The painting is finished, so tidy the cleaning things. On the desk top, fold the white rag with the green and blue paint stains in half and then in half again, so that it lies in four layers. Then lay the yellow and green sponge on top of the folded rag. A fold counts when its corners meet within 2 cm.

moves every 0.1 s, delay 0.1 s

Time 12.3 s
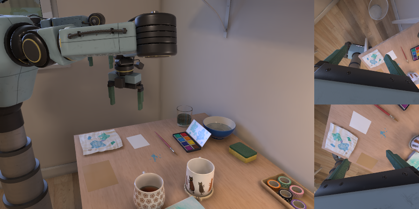C522 R474584454500600501591500459110e503513387 L435568536500600500591500458110e360521532

hold
R499502500500501500500 L500503496500501500500
R498505501499503500488 L500507490501503499488
R497510502498505501500 L500515480501505498500
R495516503498508502490e500557501 L500522470502508497490
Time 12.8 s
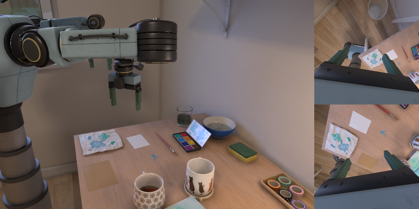C522 R474586454500600500590500456098e503516387 L435570533501600501589500455098e360522533

R494521504498511502500e496559505 L499528462503510497500
R492522506497512502489e494555509 L499531457503511497489
R491523506497512502500 L500531455502511496500
R491523505497511501490 L500532455502512496490
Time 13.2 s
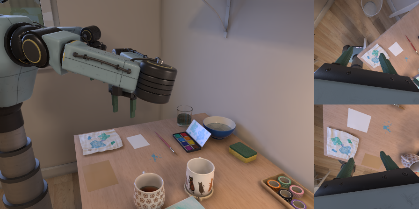C522 R471596457495600496580501440077e501544390 L434584514507600504580497441077e359531533

R492523505497511501500 L499532455502512496500
R492523505497512502490 L499532455503512496490
R492523505497512502500 L499531455503511496500
R492523505497512502490 L500531455502511496490
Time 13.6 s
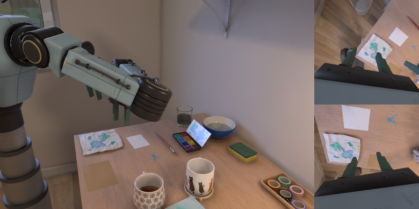C522 R467606459492599492568500427057e498556393 L433598494514599507568496427057e362538530

R492522505497512502500 L499532455502512496500
R492522505497512502489 L499532456503512496489
R492523505497511502500 L499531455503511496500
R493523506497511502488 L499531455503511496488e515522478
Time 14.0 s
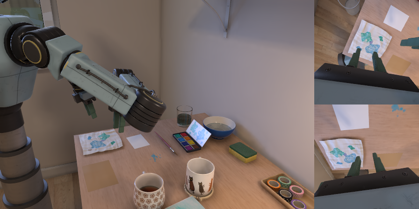C522 R464616461487599489554498416036e494565396 L433612475521598508555495416036e368546522

R492522506497512502500 L499531456502512496500
R493520505498511501500 L499529459502511497500
R494516504498508501500 L499523467502508497500
R496511502499506501500 L500515478502506498500
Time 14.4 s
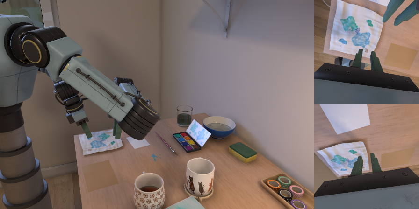C522 R461624463483598488542496409024e490570397 L432623459526596507542496409024e373553515

R498506502 L500508489
R499502501500501500500 L500503495
hold
hold
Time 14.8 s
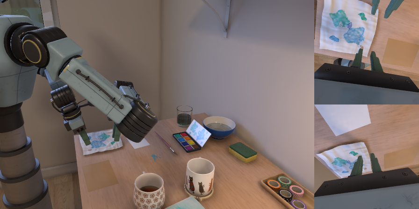C522 R461626464482598488538496408024e489573398 L432626454528596508538496408024e376556510

Le497504501
Le491516499
Le485526497
Le483530494
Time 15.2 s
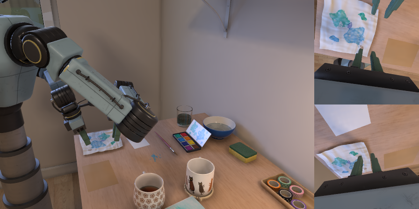C522 R461626464482598488538496408024e489573398 L432626454528596507538496408024e372562509

L500501500e483530491
Le483529489
R500502500 L499503500e486524488
R501507500501500501500 L499508498501500500500e492515490
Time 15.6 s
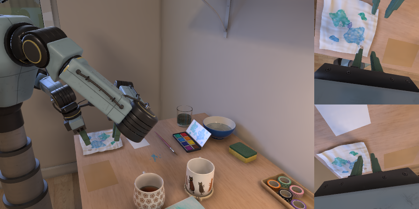C522 R461626464482598488538496408024e489573398 L432626454528596507538496408024e365574505

R502513501 L500514497502500501500e499508491
R504520502502500501500 L500521494503500501500e502507489
R504522502503500501500 L500524494e501508488
R502519501 L500520495501500500500e498509490
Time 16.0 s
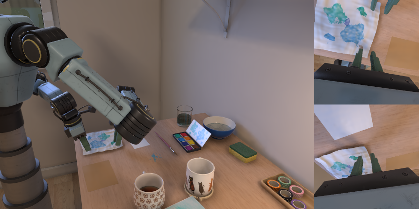C522 R462633465480598490538499408024e488574397 L432633453527596510538499408024e365576502

R501514500 L500514498e496509491
R500509500 L499510499e495509493
R500505500 L500506500e495507495
L499506501500500501500e497505497
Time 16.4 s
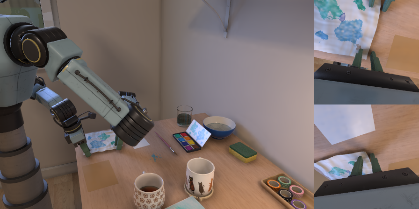C522 R462637465480598492538500408024e486575396 L433638452527596511538500408024e364581497

R500505500
hold
hold
R500504500499500500492 L499505500499500500492
R500503500499500500486 L499504500499500500485
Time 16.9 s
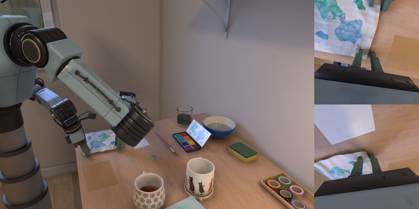C522 R462637465480598492538500408024e486575396 L432638452527596511538500408024e364581497

L499503501
R501502498500500500495 L500502500500500501495
R501501498500500500495
L500501500
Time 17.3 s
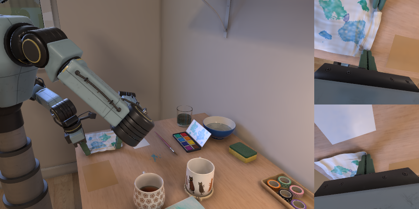C522 R462637465480598492538501408002e486575396 L432638452527596511538500407002e364581497

hold
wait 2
R500500500499500500500 L499500500499500500500
R500494501498500499500 L499494501498500500500
R499486503497500499500 L499487503497500499500
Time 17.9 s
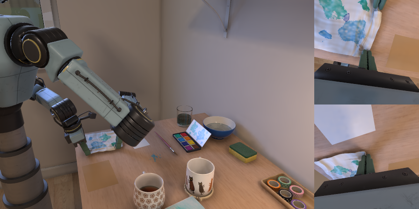C522 R462636465480598491538499408002e487575397 L432637452527596510538499407002e363581498

R498477507495500498500 L498477506495500498500
R496471510494500497500 L496471510494500497500
R494470515492500496500e505500533 L494471514492500497500e483496522
R492474519490500496500e507496543 L492474519491500496500e477498523
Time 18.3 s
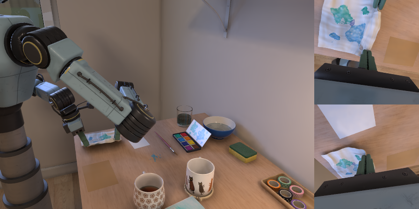C522 R461627468483597484538491408002e487576403 L431627455530595503538491408002e361579504

R492479523489500495500e504495551 L491479523489500495500
R490485526487500495500e499495555 L490484526487500495500
R489491528486500494500e494494559 L488491527486500495500
R488496528485500493500e492488560 L488498528485500494500
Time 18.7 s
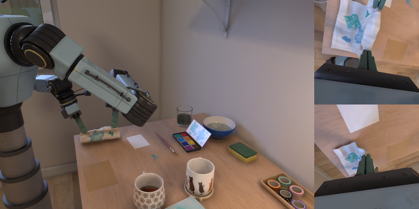C522 R456618480491593464536469412002e488573430 L426618467537591484536470412002e344577517

R488503527483500493500e489483561 L488505527483500493500
R490509525482499492500e483481560 L489510525482500492500
R491516523482499492500e475484557 L490516523481500492500
R492520520483500492500e467488552 L491521521482500492500
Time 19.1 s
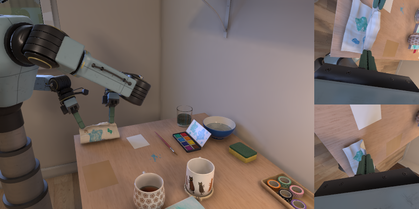C522 R452621490500582443533446422002e483568450 L422621477546581464532447421001e329578522

R494524517485500493500e461493544 L492525519485500493500
R495525515489500494500e459496537 L493526516488500495500
R497522511494500497500e468497525 L495523511493500497500
R499516507498500499500e480498514 L496517506
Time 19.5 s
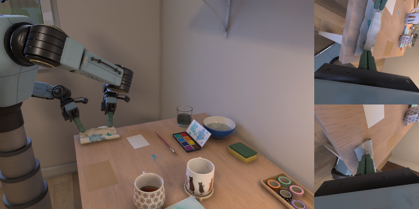C522 R449631497506568427527429435002e467564470 L419632484552567448527429435001e317580520

R500509503e491499506 L498509502
hold
hold
hold
L500500500
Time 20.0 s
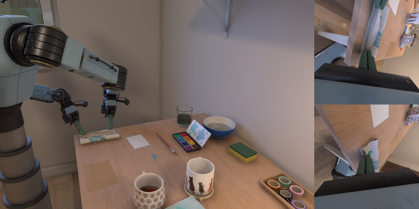C522 R448634498506568427527428436002e462564474 L419635485553567447526428435001e316581519

hold
R500500501
R500499501500500500509 L499499501500500500509
R500498502e500495504 L499498502
R499497503500500500508e499493505 L498497504500500500516
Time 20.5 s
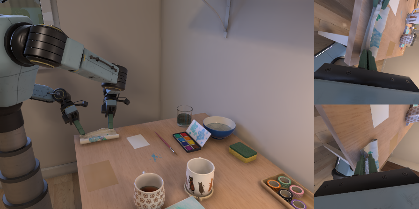C522 R449634499506568427527428436011e462563475 L418635486553567447526428435010e316581519

R497495507e495494506 L497495508
R495492510500499500505e492493507 L495491512500500500510
R492488511502495502500e496490508 L491488517501500501500
R490487509504490505500e504486506 L488485521503500502513
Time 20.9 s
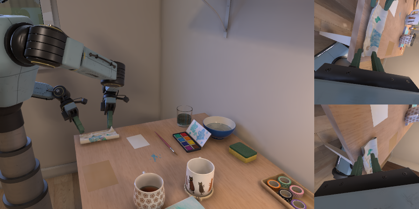C522 R446630502508569428529429436024e460559478 L416631491552567448527429435029e314579522

R488489500506481509500e517485498 L485485522505500502500
R488491492509474512500e526487492 L482487521507500503514
R487491488510471514500e528488488 L480487521508500504500
R486492487510470515500e526489488 L480487521509500504514
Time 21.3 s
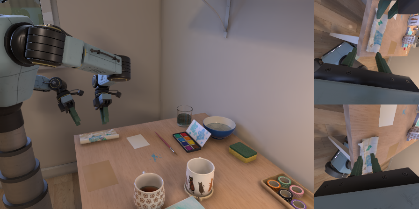C522 R442626501518578440556442442024e466555477 L410626499550573454529436429056e309574525

R485493486510469515500 L481488520509500504500
R483494485510469515500 L482489519509500503513
R480497483511469516500 L485490516509500503500
R477500480511469516500 L488492514508500504512
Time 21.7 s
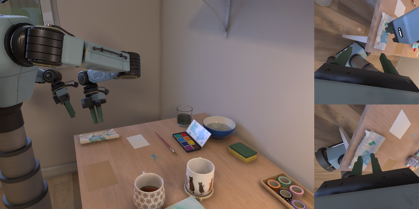C522 R434624494522592467591469473024e478550470 L401620508546582466532449420082e301566530

R475501479510469515500 L491492513508500504500
R474502478510469514500 L492493511509500504511
R474503478510470514500e511500488 L492493511509500504500
R476502479509472514500 L492494511508500504505
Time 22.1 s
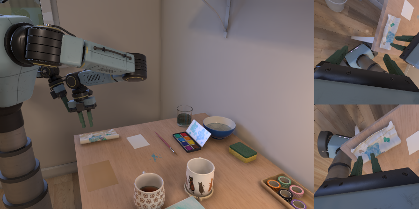C522 R424624486513598488599488510024e482551466 L397617513541588476535460415105e300562532

R481501484507478511500 L494495509506500503500
R487501489505486507500 L496497505504500502500
R494500495502493504500
hold
